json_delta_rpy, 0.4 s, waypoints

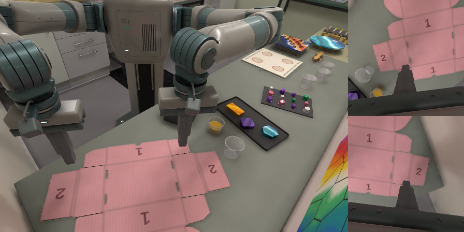R 739 -146 122, -1 0 -100, 13 -99 0, 0. L 699 143 132, 0 0 -100, 8 -100 0, 0. Base. Camera 1047 75 550, -73 8 -68, 7 100 5

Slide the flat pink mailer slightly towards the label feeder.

{"right": {"position": {"x": 32.8, "y": 18.6, "z": -77.5}, "rotation": {"roll": -0.1, "pitch": -0.6, "yaw": 0.1}}, "left": {"position": {"x": 31.8, "y": 31.1, "z": -88.8}, "rotation": {"roll": 0.3, "pitch": -0.3, "yaw": 2.4}}}
